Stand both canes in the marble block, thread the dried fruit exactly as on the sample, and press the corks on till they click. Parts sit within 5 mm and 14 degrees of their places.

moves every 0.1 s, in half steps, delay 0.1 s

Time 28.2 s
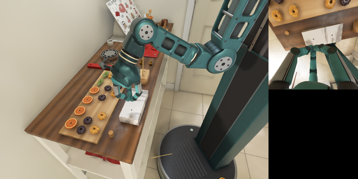C543 R486599344502600504585497552000t500493652i508505651m493504653e560568356

R511472472500494500500t500469501i529517502m470517501
R520462453500488500500t500468501i530518501m467519501
R523460438500480500500t500474499
R525468426499474498500m488507499
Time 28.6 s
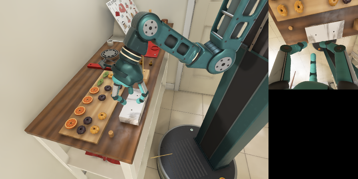C543 R489592337501600504582497558063t500462653i535520653m465520654e558568355

R524478422497470500500
R526484424497468500500t500498500
R524484425497466500500m500500499
R522484426497464500500
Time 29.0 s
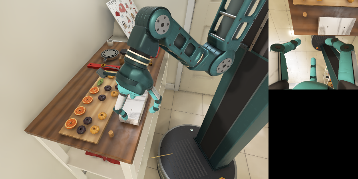C543 R494587320500600504566497575080t500451653i542524653m458524653e555567351

R523484428496464498500
R525484426496466498500
R522484426497466500500
R522484426497466500500
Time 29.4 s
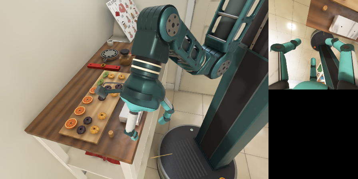C543 R499584304500600502544499590080t500451653i542524653m459524652e550566345

R521484432497468500500
R519486438497470500500
R516490451499476498500
R511494467499486498500
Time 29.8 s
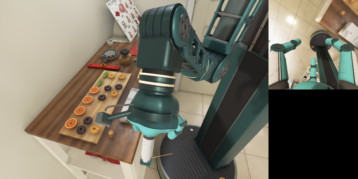C543 R503581289499600501522499598080t500451653i542524653m459524652e547564339

R506494481497492500500
hold
R500500500500498500500
R500500500
